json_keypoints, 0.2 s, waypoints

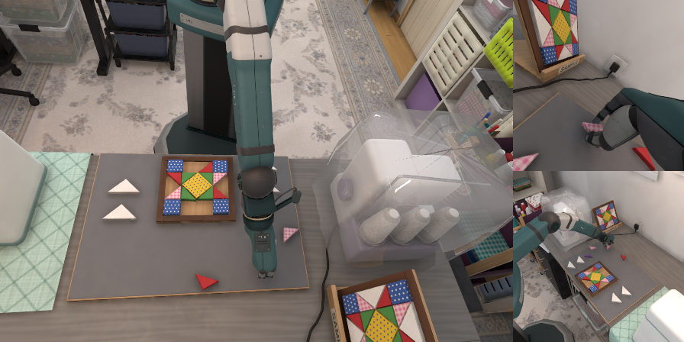R 696 355 46, -4 16 -99, 97 26 0, 8, tips 16 30 125, 16 61 126, 6 44 70. Base. Camera 937 280 782, -56 -1 -83, -23 96 14
{"arm": {"points": [700.9, 335.9, 164.4, 682.4, 351.0, 46.0, 709.3, 358.3, 46.0], "thumb": [15.6, 29.6, 124.6], "index": [16.0, 61.1, 126.1], "middle": [6.5, 43.8, 69.5]}, "base": [0.0, 0.0, 0.000]}

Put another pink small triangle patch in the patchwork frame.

{"arm": {"points": [693.3, 322.9, 184.3, 678.8, 340.1, 66.0, 698.2, 345.1, 66.0], "thumb": [15.7, 34.6, 123.6], "index": [16.6, 56.0, 124.8], "middle": [6.4, 43.7, 70.0]}, "base": [0.2, 0.0, 0.000]}
